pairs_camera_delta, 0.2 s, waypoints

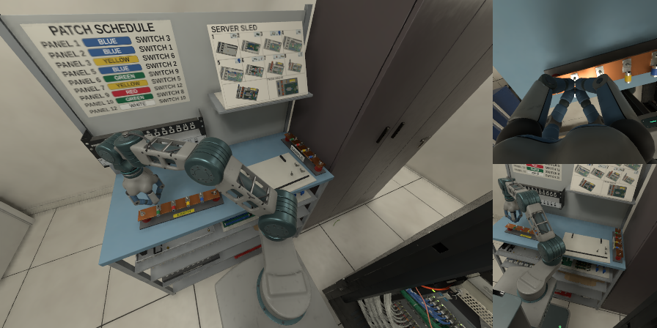R -373 141 657, 0 71 70, 76 46 -46, 8, tips 0 -13 157, 13 0 158, 0 14 157, -13 0 158. Base. Camera 676, 0 -71 -70

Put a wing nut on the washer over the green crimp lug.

position x=+0 y=+0 z=+0 rotation rx=+0.1 ry=+0.1 rz=+0.1 grip=-8 thumb thumb_x=+0 thumb_y=+3 thumb_z=-2 index index_x=-7 index_y=+0 index_z=-3 middle middle_x=+0 middle_y=-5 middle_z=-3 ring ring_x=+6 ring_y=+0 ring_z=-4 | base forward=+0 left=+0 turn_left=+0.0
